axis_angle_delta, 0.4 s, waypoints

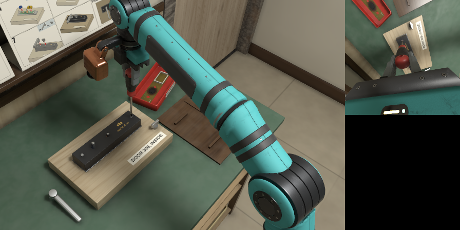R 829 -90 265, 0 1 -100, -99 11 0, 31. Base. Camera 250 427 992, 41 -52 -75, -72 -69 8

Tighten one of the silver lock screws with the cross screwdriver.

position: 0.0 0.0 -0.4; rotation: 0.00 0.01 -1.00 58.7; gripper: 2.2
